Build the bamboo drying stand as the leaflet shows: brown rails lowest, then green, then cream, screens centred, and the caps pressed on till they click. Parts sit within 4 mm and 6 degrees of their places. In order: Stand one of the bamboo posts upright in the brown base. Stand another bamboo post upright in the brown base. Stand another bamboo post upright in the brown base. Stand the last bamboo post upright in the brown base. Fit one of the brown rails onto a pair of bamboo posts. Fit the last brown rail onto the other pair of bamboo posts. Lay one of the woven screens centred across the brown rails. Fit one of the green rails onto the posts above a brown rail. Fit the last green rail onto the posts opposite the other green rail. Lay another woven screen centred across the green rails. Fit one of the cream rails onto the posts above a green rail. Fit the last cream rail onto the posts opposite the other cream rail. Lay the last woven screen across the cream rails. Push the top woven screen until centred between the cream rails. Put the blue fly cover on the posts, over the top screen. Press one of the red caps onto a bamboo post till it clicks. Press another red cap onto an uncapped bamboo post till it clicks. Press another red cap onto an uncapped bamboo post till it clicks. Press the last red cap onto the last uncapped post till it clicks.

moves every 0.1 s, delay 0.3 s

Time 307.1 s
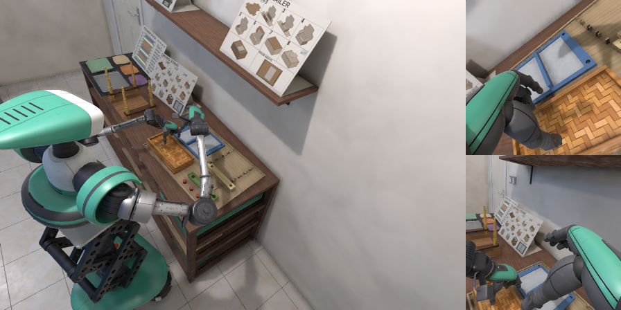C547 R471702491455577546521459589096t515488623i521606624m504606625r487607622l472604602e500710371 L449765521500600500427500431052t515499624i515408625m506456574r490460566l479461560e350740484

hold
L495509501
L491520501500501500500
L489532501
L492535501
L496531501
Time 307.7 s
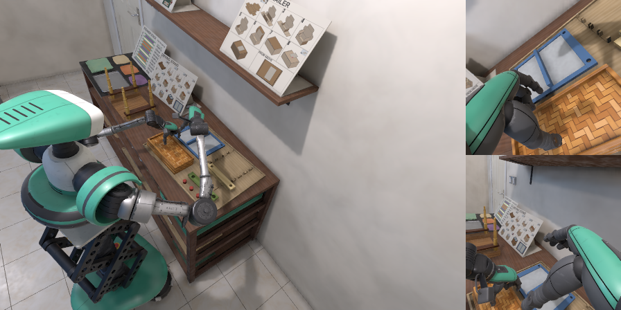C547 R471702491455577546521459589096t515488623i521606624m504606625r487607622l472604602e500710371 L448767521500600500428500431052t515499624i515408625m506456574r490460566l479461560e350740484

L499521500t500503500i500497500
L500511500t500508500i500492500
L500506499t500513499i500487498
L500502500
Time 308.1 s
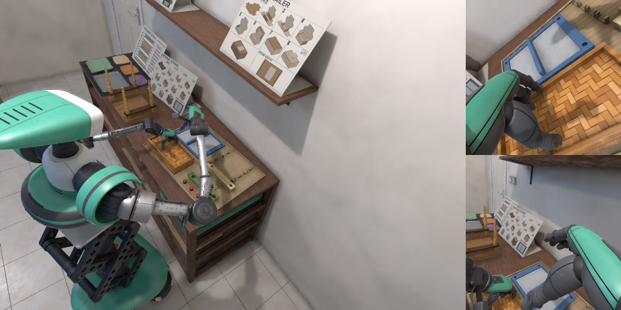C547 R471702491455577546521459589096t515488623i521606624m504606625r487607622l472604602e500710371 L445780521499600500427500432052t515499624i515408625m506456574r490460566l479461560e345744481

Lt500511497i500489496
Lt500513496i501487496
Lt500515495i501485495
Lt500517495i501483495
